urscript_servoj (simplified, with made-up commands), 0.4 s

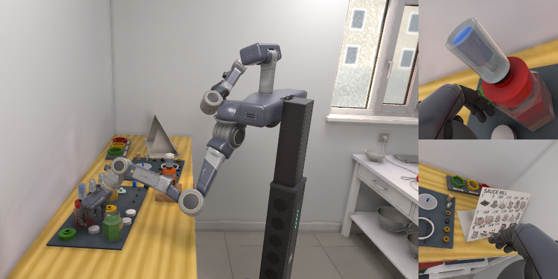R joints -36 103 47 109 -80 -115 -67, 416 -264 402, 0 0 -100, 100 0 0, 96, tips 15 -12 123, 21 106 124, 4 106 125, -13 107 122, -28 104 102. L joints 77 44 -59 82 10 -80 48, 450 573 55, 0 0 -100, -42 -91 0, 50, tips 15 -14 124, 24 -79 126, 7 -79 126, -10 -40 66, -22 -39 59. Torso joints 636. Base. Camera -458 1273 739, 49 -82 -30, -85 -52 6
right: servoj([-0.6293, 1.8036, 0.8146, 1.9097, -1.3981, -2.0140, -1.1732])
right: rq_move(0)
right: set_thumb([0.015, -0.012, 0.123])
right: set_index([0.021, 0.106, 0.124])
right: set_middle([0.004, 0.106, 0.125])
right: set_ring([-0.013, 0.107, 0.122])
right: set_little([-0.028, 0.104, 0.102])
left: servoj([1.3471, 0.7602, -1.0289, 1.4343, 0.1706, -1.3903, 0.8432])
left: rq_move(123)
left: set_thumb([0.015, -0.014, 0.124])
left: set_index([0.024, -0.079, 0.126])
left: set_middle([0.007, -0.079, 0.126])
left: set_ring([-0.010, -0.040, 0.066])
left: set_little([-0.022, -0.039, 0.059])
set_torso([0.636])
set_base([0.000, 0.000, 0.0000])

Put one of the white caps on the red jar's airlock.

left: servoj([1.3494, 0.7421, -1.0345, 1.4212, 0.1548, -1.3662, 0.8466])
left: set_middle([0.006, -0.079, 0.126])
left: set_little([-0.021, -0.040, 0.059])
set_base([0.000, 0.000, 0.0003])
